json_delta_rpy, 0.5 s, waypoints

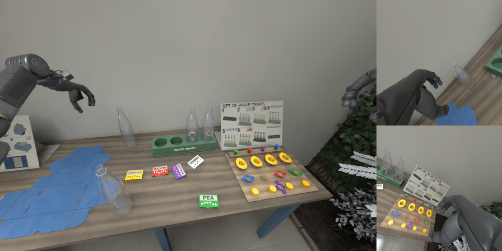R 377 -440 482, 0 0 -100, 100 -8 0, 52, tips 15 13 124, 24 80 125, 7 80 125, -10 40 66, -21 39 59. L 630 478 350, 0 0 -100, -99 13 0, 51, tips 15 -14 124, 24 -80 125, 6 -79 125, -10 -40 66, -22 -38 59. Base. Head 0 36. Camera 81 0 645, 81 0 -59, 0 -100 0

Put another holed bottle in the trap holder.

{"right": {"position": {"x": 0.7, "y": 1.9, "z": 0.4}, "thumb": {"thumb_x": 0.1, "thumb_y": 0.1, "thumb_z": 0.0}, "index": {"index_x": 0.0, "index_y": 0.1, "index_z": 0.0}, "middle": {"middle_x": 0.0, "middle_y": 0.1, "middle_z": 0.0}, "ring": {"ring_x": 0.0, "ring_y": 0.0, "ring_z": 0.2}, "little": {"little_x": -0.4, "little_y": 0.0, "little_z": -0.7}}, "left": {"position": {"x": 0.7, "y": 1.8, "z": -1.0}, "rotation": {"roll": 0.0, "pitch": -0.1, "yaw": 0.0}, "thumb": {"thumb_x": 0.0, "thumb_y": -0.3, "thumb_z": 0.0}, "index": {"index_x": 0.0, "index_y": -0.1, "index_z": 0.0}, "middle": {"middle_x": 0.0, "middle_y": 0.1, "middle_z": 0.0}, "ring": {"ring_x": 0.0, "ring_y": 0.1, "ring_z": 0.0}, "little": {"little_x": 0.2, "little_y": 0.0, "little_z": 0.1}}, "base": {"forward": 5.7, "left": 63.1, "turn_left": -11.8}, "head": {"pan": 0.1, "tilt": 0.1}}
